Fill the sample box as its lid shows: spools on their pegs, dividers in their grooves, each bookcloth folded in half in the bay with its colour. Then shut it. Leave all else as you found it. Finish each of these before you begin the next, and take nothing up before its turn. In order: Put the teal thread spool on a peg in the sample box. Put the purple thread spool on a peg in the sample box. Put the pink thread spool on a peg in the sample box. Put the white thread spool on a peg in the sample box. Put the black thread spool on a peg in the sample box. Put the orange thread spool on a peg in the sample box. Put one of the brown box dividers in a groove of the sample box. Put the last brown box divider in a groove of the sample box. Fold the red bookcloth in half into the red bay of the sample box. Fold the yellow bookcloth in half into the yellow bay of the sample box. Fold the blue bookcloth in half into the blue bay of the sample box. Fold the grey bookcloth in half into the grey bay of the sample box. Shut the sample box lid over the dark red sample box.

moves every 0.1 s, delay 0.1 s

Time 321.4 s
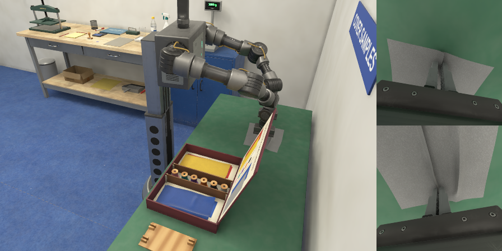C534 R609738555501600500594499466002e573628524 L625738599500600500594500466008e607632645

hold
hold
R500504499
hold
R500503499
hold
L501504500
hold
R500504499
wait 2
R500503499 L501503500
L501502500
hold
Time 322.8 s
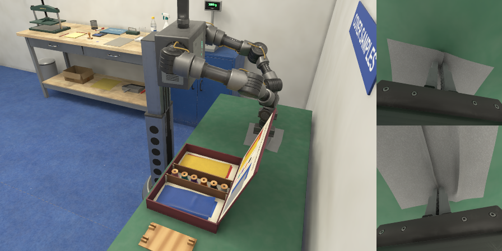C534 R609738555501600500594499466002e573628524 L625738599500600500594500466008e607632645

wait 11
L501501500
L501500500
L501500500500500500495
hold
hold
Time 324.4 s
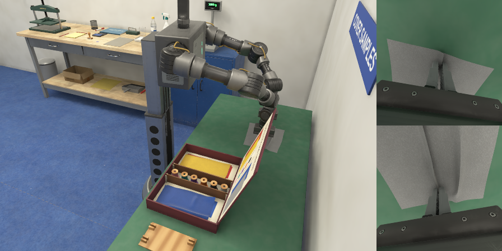C534 R609738555500600500594500466002e573628524 L625738599500600500594500466007e607632645

hold
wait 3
R500501499 L500499500
R500498499 L500496500
R500494499 L501492499
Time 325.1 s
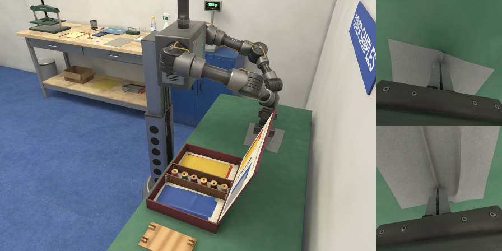C534 R609738555500600500594500466002e573628524 L625738599500600500594500466002e607631645

R500489500 L500489499
R500484500 L499485500
R499482500 L500482500
R500480500 L500479500
